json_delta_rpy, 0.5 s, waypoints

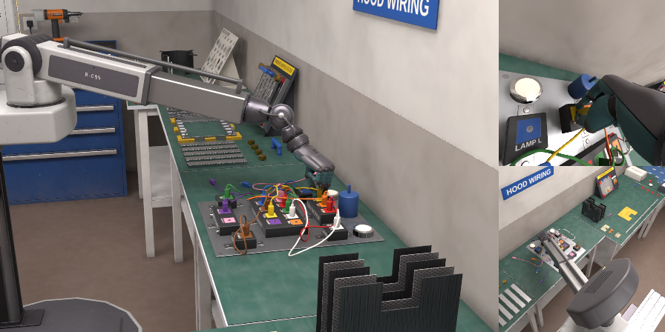R 813 -293 54, -2 -9 -100, 80 -60 4, 0, tips 11 37 122, 20 57 122, 7 32 70, -8 29 64, -17 31 57. Base. Camera 383 -1828 678, 14 93 -33, 99 -15 0

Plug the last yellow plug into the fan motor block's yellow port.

{"arm": {"position": {"x": 0.8, "y": 1.5, "z": -11.4}, "rotation": {"roll": 0.2, "pitch": 0.1, "yaw": 0.0}, "thumb": {"thumb_x": 16.0, "thumb_y": 18.0, "thumb_z": -7.0}, "index": {"index_x": -0.1, "index_y": -18.5, "index_z": -7.1}, "middle": {"middle_x": 0.0, "middle_y": -0.1, "middle_z": 0.2}, "ring": {"ring_x": -0.4, "ring_y": 0.2, "ring_z": -0.3}, "little": {"little_x": 0.9, "little_y": 0.1, "little_z": 0.4}}}
